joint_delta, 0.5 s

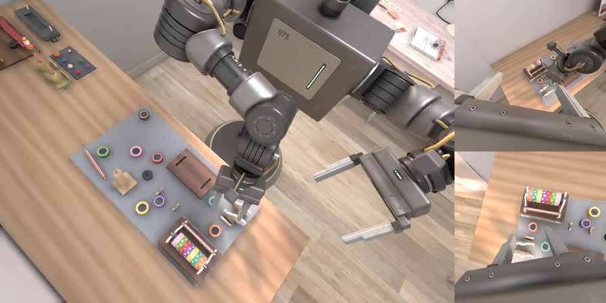R joints 110 -9 -100 85 -71 -7 -14, 569 107 979, 46 16 -87, 34 -94 0, 59. L joints 126 59 -77 130 -73 7 -61, 494 246 1195, 64 -42 -64, -70 -66 -27, 110. Torso joints 658. Camera 718 86 1566, -43 -12 -89, -59 79 18

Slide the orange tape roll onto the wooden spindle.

R384473425444571412473500 L500500500501500500501500
